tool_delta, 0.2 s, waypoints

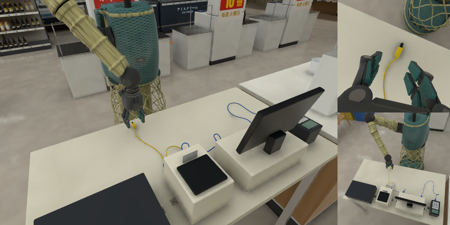R -181 577 749, -7 100 6, 84 3 54, 64. Base. Camera 1444, -1 58 81, 100 3 0

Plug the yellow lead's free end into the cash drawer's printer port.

R502502502494501510500 B500500500
